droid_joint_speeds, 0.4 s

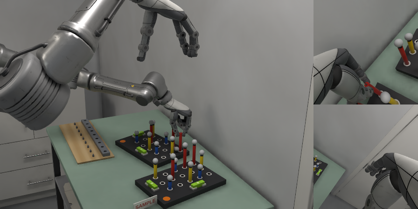R joints 65 91 -20 94 -91 96 -159, 538 -427 564, 0 0 -100, 100 0 0, 104, tips 9 -10 133, 25 112 135, 7 113 135, -11 113 131. L joints 63 22 -61 60 44 -53 36, 833 58 100, 0 0 -100, -95 31 0, 0, tips 17 -39 134, 17 -62 136, 7 -47 76, -11 -44 68. Torso joints 832. Base. Camera 148 -1282 792, 37 86 -36, 92 -40 0

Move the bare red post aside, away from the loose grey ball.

[0.00, 0.00, 0.00, 0.00, 0.00, 0.00, 0.00, 0.00, 0.000, 0.000, 0.000, 0.000, 0.000, 0.000, 0.000, 0.000, 0.000, 0.000, 0.000, 0.000, 0.10, 0.13, 0.09, 0.24, 0.12, -0.22, -0.07, 1.00, -0.002, 0.017, 0.007, -0.003, -0.018, 0.007, 0.000, -0.001, -0.012, 0.000, -0.003, -0.010, 0.000, 0.000, 0.000, 0.000]
